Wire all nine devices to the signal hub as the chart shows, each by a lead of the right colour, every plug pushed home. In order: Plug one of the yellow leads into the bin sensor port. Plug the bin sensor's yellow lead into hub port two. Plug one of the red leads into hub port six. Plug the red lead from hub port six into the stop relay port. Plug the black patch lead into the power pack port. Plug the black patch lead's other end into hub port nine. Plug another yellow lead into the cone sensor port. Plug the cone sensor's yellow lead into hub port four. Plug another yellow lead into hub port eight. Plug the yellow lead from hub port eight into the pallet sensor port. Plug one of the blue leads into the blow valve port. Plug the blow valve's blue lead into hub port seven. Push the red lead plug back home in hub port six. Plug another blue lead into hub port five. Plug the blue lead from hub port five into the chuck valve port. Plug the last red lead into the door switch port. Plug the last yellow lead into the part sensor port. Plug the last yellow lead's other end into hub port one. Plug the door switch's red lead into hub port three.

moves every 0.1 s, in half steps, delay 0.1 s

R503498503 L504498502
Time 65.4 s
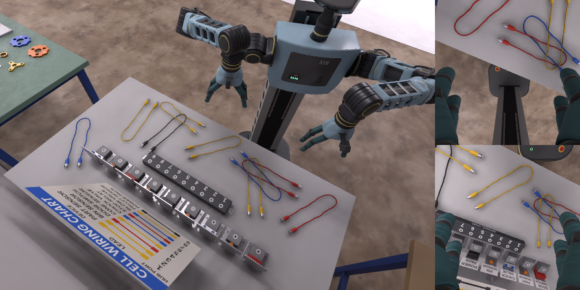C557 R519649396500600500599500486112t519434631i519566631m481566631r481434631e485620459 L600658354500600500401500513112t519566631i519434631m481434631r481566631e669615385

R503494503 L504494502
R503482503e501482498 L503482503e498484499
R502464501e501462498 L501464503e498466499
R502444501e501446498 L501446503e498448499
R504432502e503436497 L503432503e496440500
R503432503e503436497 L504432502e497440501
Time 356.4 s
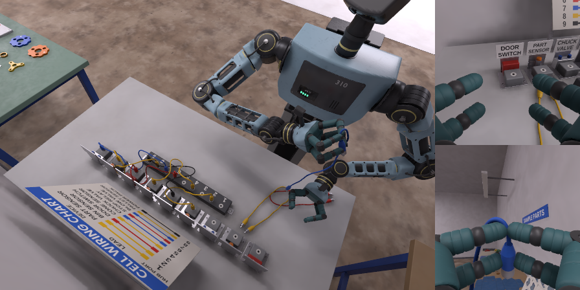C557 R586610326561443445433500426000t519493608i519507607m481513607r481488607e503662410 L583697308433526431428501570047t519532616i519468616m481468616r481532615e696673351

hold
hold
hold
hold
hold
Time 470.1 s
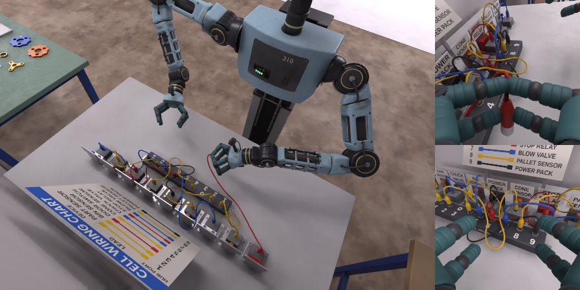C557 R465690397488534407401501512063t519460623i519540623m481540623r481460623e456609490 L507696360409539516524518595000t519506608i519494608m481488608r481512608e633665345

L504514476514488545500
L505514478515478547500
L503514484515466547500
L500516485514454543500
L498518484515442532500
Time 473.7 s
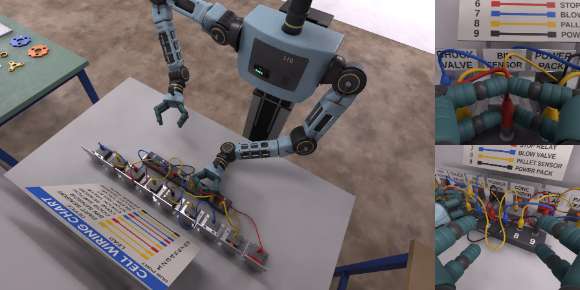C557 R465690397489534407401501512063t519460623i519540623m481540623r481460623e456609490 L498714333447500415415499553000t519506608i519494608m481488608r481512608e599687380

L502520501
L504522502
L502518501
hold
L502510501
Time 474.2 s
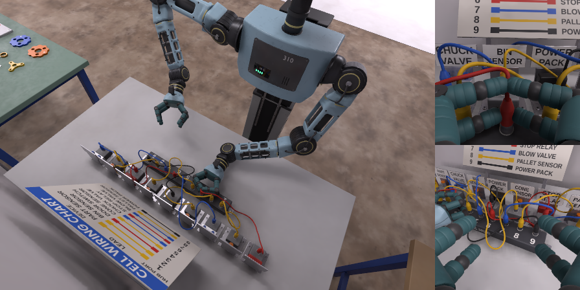C557 R465690397488534407401500512063t519460623i519540623m481540623r481460623e456609490 L498715333447500415415499553000t519506608i519494608m481488608r481512608e598687379

L503506499
L503504499
hold
hold
hold
L502502501
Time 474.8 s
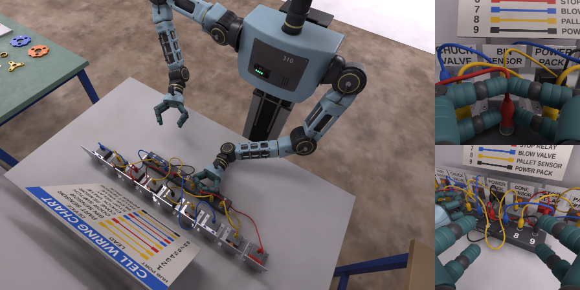C557 R465690397488534407401501512063t519460623i519540623m481540623r481460623e456609490 L498715333447500415415499553000t519505608i519494608m481488608r481512609e599687379

Lt500496496i500509492m500511492r500489491
L502500501t500505499i500497498m500502497r500498497
L501500503t500510501i500489501m500495501r500505500
L503500503t500511502i500487502m500495501r500506501
L505500504t500510503i500490502
L506498507t500508501i500492501m500493501r500506501
L508498508t500504500m500496500r500504500
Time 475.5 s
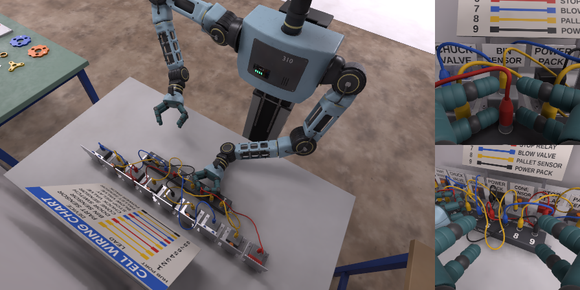C557 R465690397489534407401501512063t519460623i519540623m481540623r481460623e456609490 L498715333447500415415499553017t519517609i519484609m481483609r481517609e599687379

L512498514i500497500
L517496522
L529494540
L539488558500502500500
L546468571503504497500e559514519
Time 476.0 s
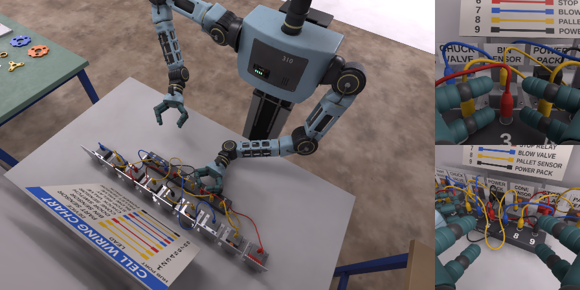C557 R465690397489534407401501512063t519460623i519540623m481540623r481460623e456609490 L500715337447500415415499553025t519521609i519479609m481479609r481521609e602688381

L548448572508504492500t500505501i500495501m500495501r500505501e567512517
L539422562512502488500t500517511i500482512m500482512r500518512
L531402546514498487500t500516513i500482514m500482514r500519514
L523390533515496489500t500511510
L519388527516496492500t500506505e507504518
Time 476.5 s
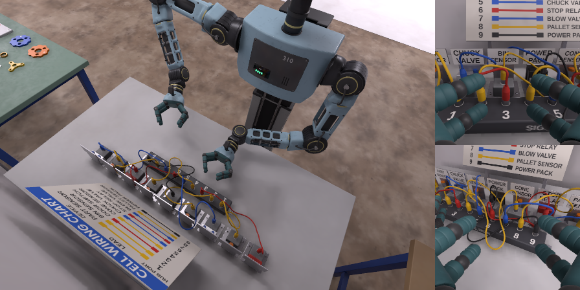C557 R465690397489534407401501512063t519460623i519540623m481540623r481460623e456609490 L508704349446509417416500555051t519534618i519467618m481467618r481533618e614691385

L516406520e499502513
L512430514i500499501m500499501
L508460506503500499500t500501501
hold
hold
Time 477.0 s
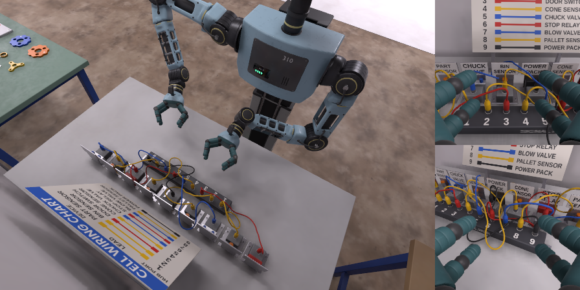C557 R465690397489534407401501512063t519460623i519540623m481540623r481460623e456609490 L511688353447518417415500553063t519540623i519460623m481460623r481540623e615691388

hold
hold
hold
hold
hold
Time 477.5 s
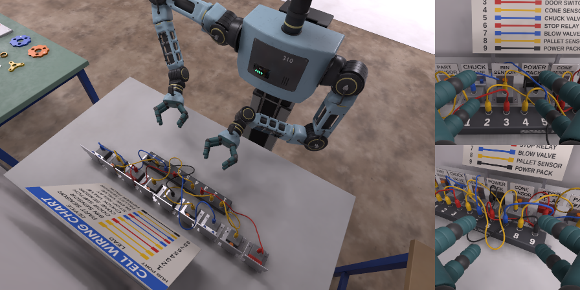C557 R465690397489534407401501512063t519460623i519540623m481540623r481460623e456609490 L511687353447518417416500554064t519540624i519460623m481460623r481540623e614691388

hold
hold
hold
hold
hold
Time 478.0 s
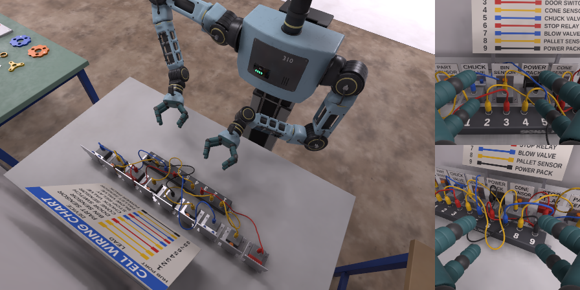C557 R465690397489534407401501512063t519460623i519540623m481540623r481460623e456609490 L511687353447518417416500554064t519540624i519460623m481460623r481540623e614691388

done
